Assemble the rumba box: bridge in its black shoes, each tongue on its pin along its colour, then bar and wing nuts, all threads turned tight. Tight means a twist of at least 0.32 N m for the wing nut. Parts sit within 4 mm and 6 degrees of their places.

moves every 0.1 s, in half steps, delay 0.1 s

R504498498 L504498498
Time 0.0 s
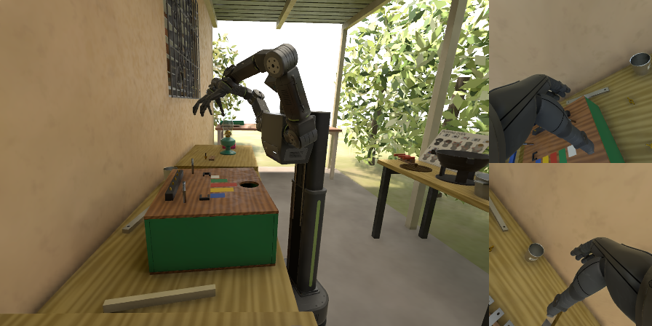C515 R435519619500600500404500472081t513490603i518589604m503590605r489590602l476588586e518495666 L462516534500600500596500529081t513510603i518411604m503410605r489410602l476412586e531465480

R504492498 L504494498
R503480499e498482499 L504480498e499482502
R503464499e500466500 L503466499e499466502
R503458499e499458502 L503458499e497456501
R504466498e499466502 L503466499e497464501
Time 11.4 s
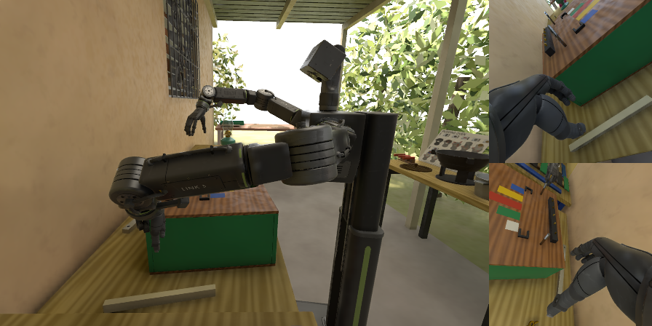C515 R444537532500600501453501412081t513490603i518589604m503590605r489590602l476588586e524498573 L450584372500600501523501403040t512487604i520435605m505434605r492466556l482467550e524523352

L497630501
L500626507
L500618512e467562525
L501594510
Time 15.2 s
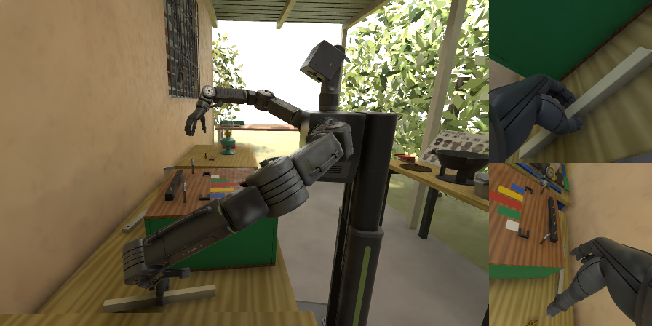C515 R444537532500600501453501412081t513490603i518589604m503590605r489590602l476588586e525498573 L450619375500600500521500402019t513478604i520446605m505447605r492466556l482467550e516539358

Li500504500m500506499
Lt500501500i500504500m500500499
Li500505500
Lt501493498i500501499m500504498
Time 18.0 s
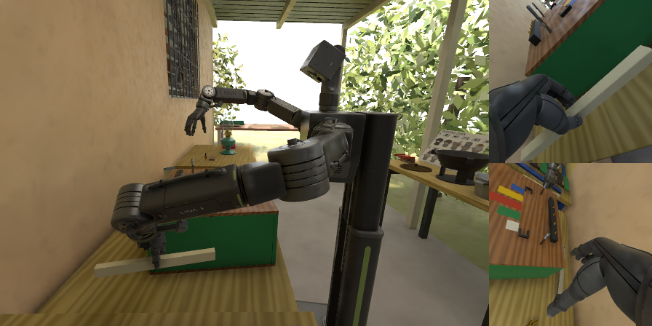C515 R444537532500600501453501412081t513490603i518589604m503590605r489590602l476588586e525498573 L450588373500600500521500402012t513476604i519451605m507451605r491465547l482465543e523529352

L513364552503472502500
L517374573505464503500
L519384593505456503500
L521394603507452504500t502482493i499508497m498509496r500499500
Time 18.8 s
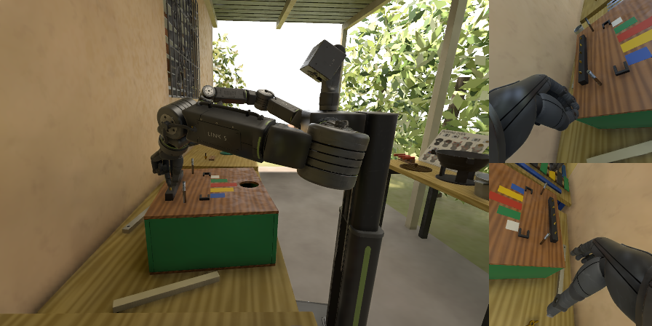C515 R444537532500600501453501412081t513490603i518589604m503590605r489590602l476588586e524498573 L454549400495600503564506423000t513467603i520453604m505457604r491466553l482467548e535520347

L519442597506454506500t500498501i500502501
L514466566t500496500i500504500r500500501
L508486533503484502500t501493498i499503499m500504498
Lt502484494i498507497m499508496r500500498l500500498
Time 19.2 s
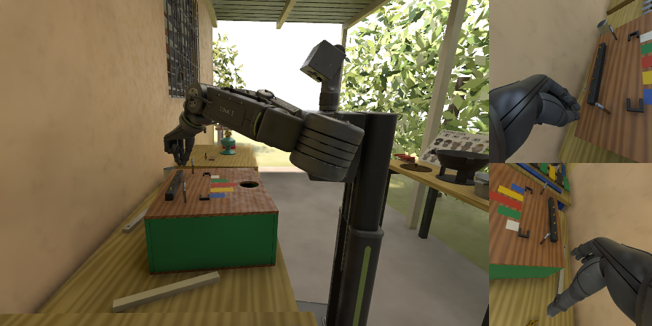C515 R444537532500600501453501412081t513490603i518589604m503590605r489590602l476588586e524498573 L456541413492600503578509438000t513465604i520457605m505458605r491466555l482467550e532517348

hold
Lt500495498i500502499m500502498r500500497l501500498
Lt500498499i500501500m500501499r500500498l501500498
L503498499i500501500m500501500
L502500489500502500500t500504501i501495501m500495501
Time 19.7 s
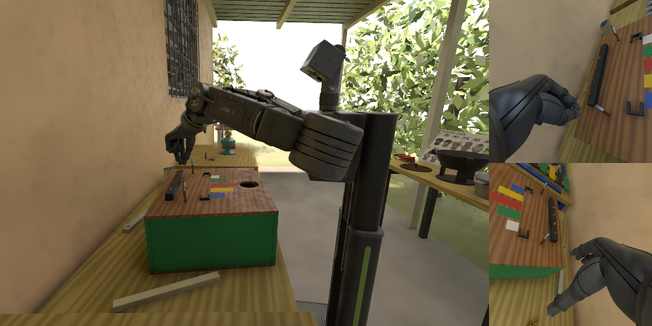C515 R444537532500600501453501412081t513490603i518589604m503590605r489590602l476588586e524498573 L457541413492600504578509438000t513464604i520456605m505458605r492466552l483467547e532517348

L500508477502506501500t500515501i502486501m501484501r500500502l500500501
L498528457502514501500t500521500i501482500m500481500l500500503
L496552440503520502500i499484500m500482500
L494580427505526503500i499491499r500500502
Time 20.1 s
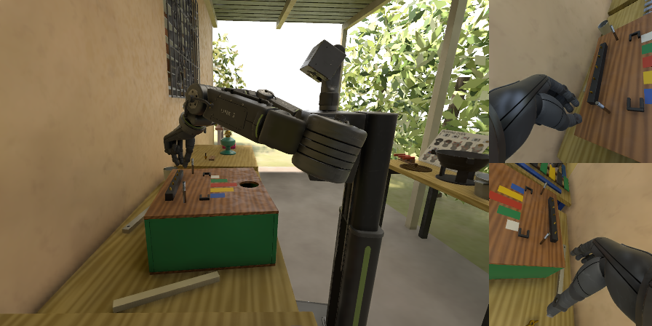C515 R444537532500600501453501412081t513490603i518589604m503590605r489590602l476588586e524498573 L456544409492600505575510435025t513479605i521442606m505442606r492466554l482467549e535520346

L493600421507530504500
L493616421507532504500
L494622424505532503500
L494626427504532505500
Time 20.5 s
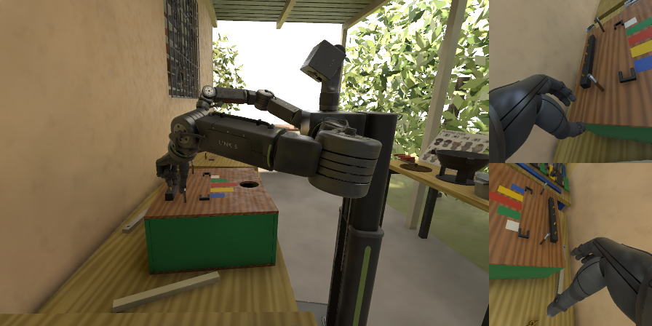C515 R444537532500600501453501412081t513490603i518589604m503590605r489590602l476588586e524498573 L455558398492599510565513425038t513485604i520436605m505435606r492466555l482467550e540524345

L495628430504532505500
L495630434504530505500
L496632444504526505500
L496632460502520504500e448518518
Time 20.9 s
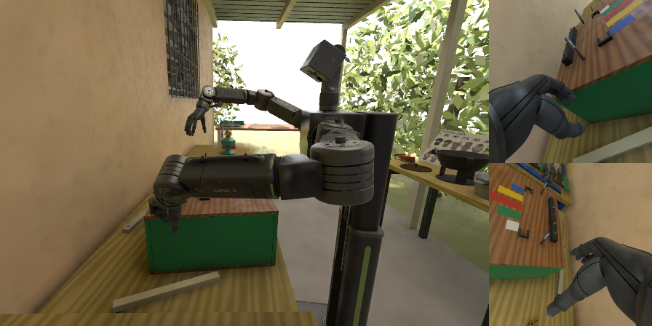C515 R444537532500600501453501412081t513490603i518589604m503590605r489590602l476588586e524498573 L454579386492599515550516415038t513486604i520436605m505435606r492466555l482467550e538527345

L498632476502516504500e446526524
L497624489
L499614497499506502500
L502590504e470546519
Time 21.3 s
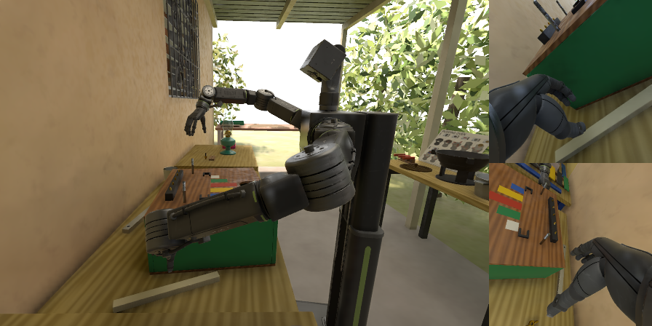C515 R444537532500600501453501412081t513490603i518589604m503590605r489590602l476588586e524498573 L452603381492598518541519411038t513486604i520436605m505435606r492466555l482467550e529533349

L501562505
L502534504
L502514504
hold
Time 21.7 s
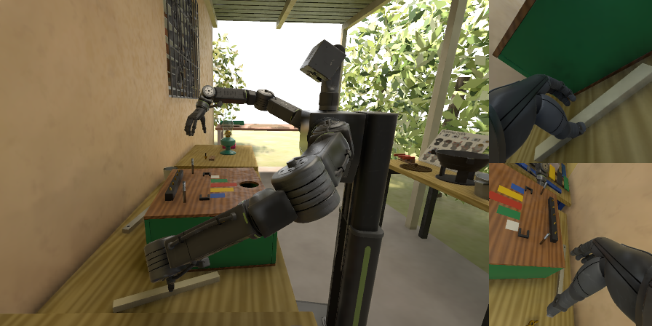C515 R444537532500600501453501412081t513490603i518589604m503590605r489590602l476588586e524498573 L452613381493598517540519410038t513486604i520436605m505435606r492466555l482467550e527537351

hold
L502500501
L502510501
L501520503
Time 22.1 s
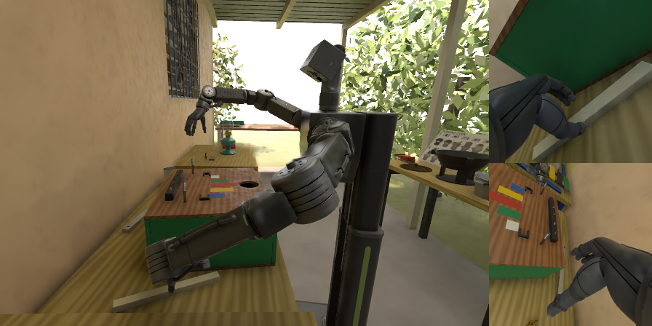C515 R444537532500600501453501412081t513490603i518589604m503590605r489590602l476588586e524498573 L452614381492598517540519410038t513486604i520436605m505435606r492466555l482467550e526538351

L501530503
L501532503
hold
L502512501
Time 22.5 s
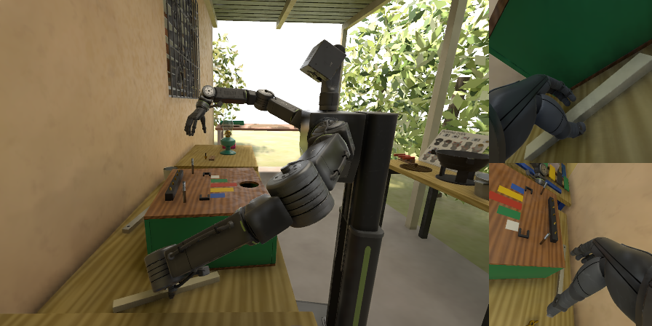C515 R444537532500600501453501412081t513490603i518589604m503590605r489590602l476588586e524498573 L452619382492598517540519410038t513486604i520436605m505435606r492466555l482467550e525540353

hold
L502500501t500497500i500502500m500504499
Lt500495500i500504500m500506499
Li500504500
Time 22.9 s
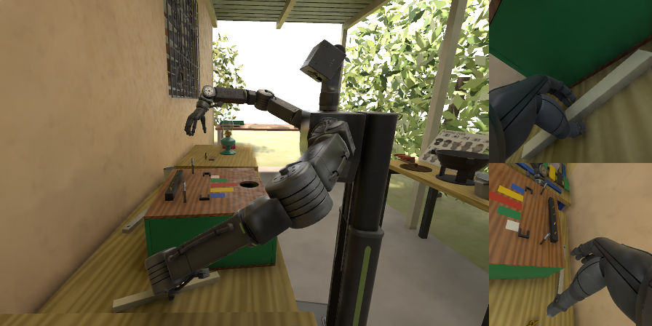C515 R445537532500600501453501412081t513490603i518589604m503590605r489590602l476588586e524498573 L452619382492598517540519410035t513485604i520437605m505437605r492466555l482467550e524541353

Lt500496500i500504500m500505500
Lt500497500i500504500m500504500
Lt500497500i500504500m500504500
Lt500497500i500504500m500505500
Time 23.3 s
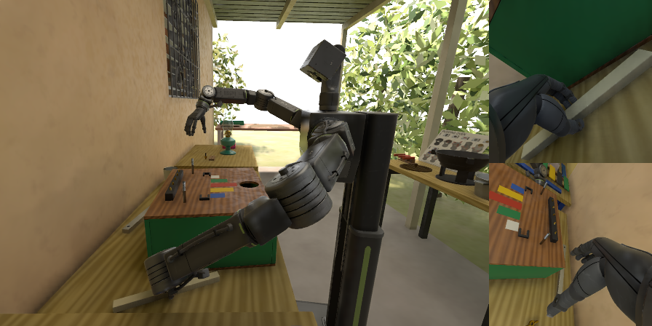C515 R444537532500600501453501412081t513490603i518589604m503590605r489590602l476588586e524498573 L452619382492598517540519410025t513480604i520442605m505443605r492466555l482467550e524541353

Lt499497500i500504500
Lt499501500i500504500m500499500
Lt500497499i500501499m500502499
Lt501487497i499504499m500506498r500500499l500500499
Lt502478493i498508497m500511496r500500497l500500498
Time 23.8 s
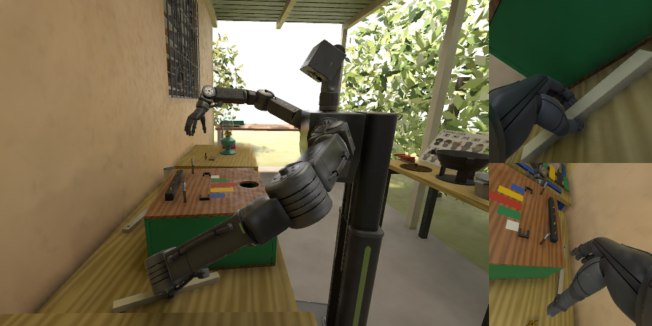C515 R444537532500600501453501412081t513490603i518589604m503590605r489590602l476588586e524498573 L452619382492598517540519410022t513480604i520445605m505445605r492466555l482467550e524541353

Lt502476492i498510497m499511495
Li499511496m499512495l501500498
L503496502i499511497r500500498l501500498e504506500
L503490502r500500498e505506499
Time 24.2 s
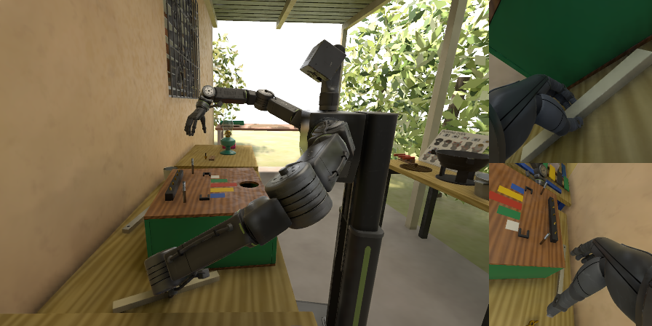C515 R444537532500600501453501412081t513490603i518589604m503590605r489590602l476588586e524498573 L452619382492598517540519410019t513477604i520446605m505446605r492467552l483467547e525541353

L502480501r500500498l500500498e509502496
L502466501e511494493
L502456501r500500498l500500498
L502456501
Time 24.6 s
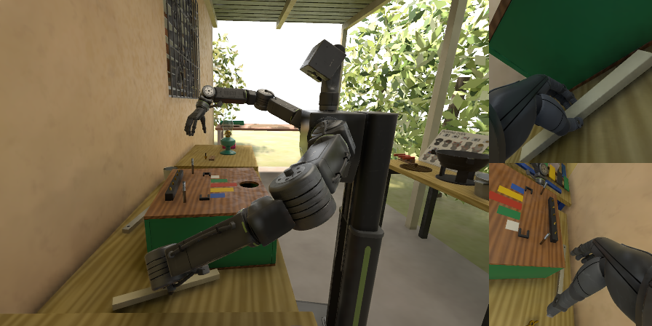C515 R444537532500600501453501412081t513490603i518589604m503590605r489590602l476588586e524498573 L452615382492598517540519410019t513477604i520446605m505446605r492467550l482467545e527540351

L502462501
L502474501
Lr500499499l500499499
hold
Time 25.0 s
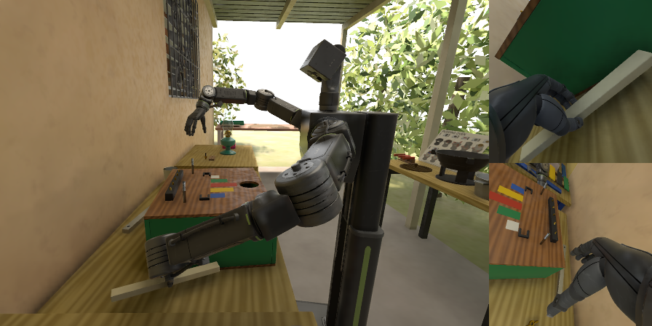C515 R444537532500600501453501412081t513490603i518589604m503590605r489590602l476588586e524498573 L452611382492598517540519410019t513477604i520446605m505446605r492467549l482467544e528538350

hold
hold
L504486498r500499499l500499499
L504470493
L505442484
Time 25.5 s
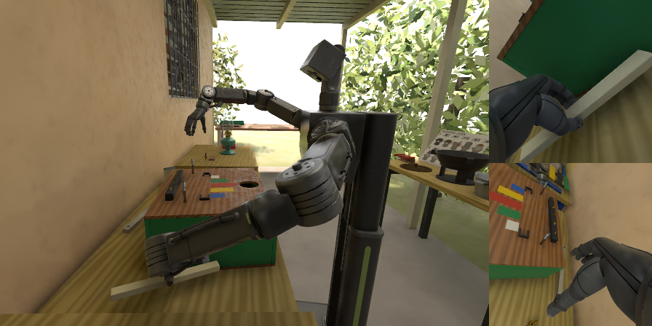C515 R444537532500600501453501412081t513490603i518589604m503590605r489590602l476588586e524498573 L452609381492598517540519410019t513477604i520446605m505446605r492465547l482465543e529538350

L505414475
L505390468r499499500
L509374466
L511364474498496499500
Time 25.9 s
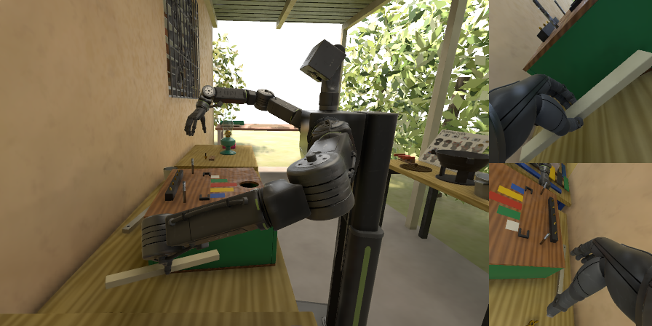C515 R444537532500600501453501412081t513490603i518589604m503590605r489590602l476588586e524498573 L453594376492598517540519410019t513477604i520446605m505446605r491464547l482465543e534533347

L514360492496490495500
L521366524492480490500
L525376556488472486500
L527390584484466484500
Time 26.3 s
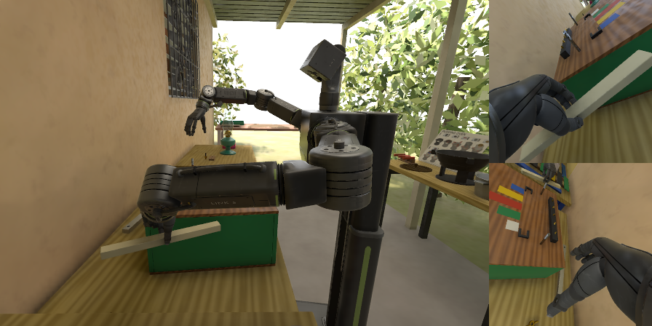C515 R444537532500600501453501412081t513490603i518589604m503590605r489590602l476588586e524498573 L455572378495599512548513414019t513477604i520446605m505446605r491464547l482465543e540528345

L529402601482462483500
L530412611481460482500
L531416613481458482500
L531418613481458482500e443478522
